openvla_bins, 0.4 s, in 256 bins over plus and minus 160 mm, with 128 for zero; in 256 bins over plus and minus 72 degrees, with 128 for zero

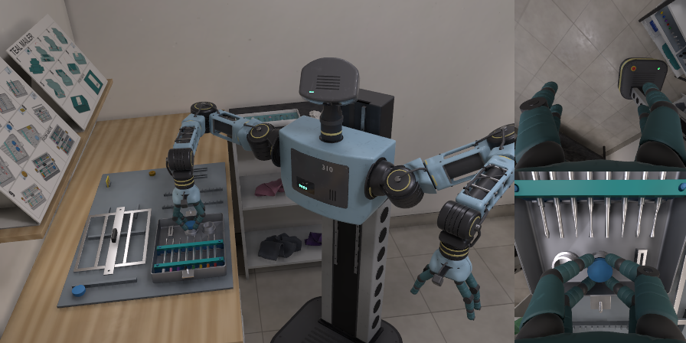R -211 163 1576, 7 90 42, -99 10 -4, 14, tips 19 -15 130, 19 14 131, -19 14 130, -19 -15 131. L 434 289 1154, 6 85 52, -77 -29 57, 112, tips 19 66 131, 19 -66 131, -19 -66 131, -19 66 131. Base. Camera 980, -6 -86 -51

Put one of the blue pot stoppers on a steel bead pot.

128 128 128 128 128 128 44 128 124 128 128 132 128 128 132 128 128 124 128 128 128 128 128 128 128 255 128 128 128 128 128 128 128 128 128 128 128 128 128 128 128
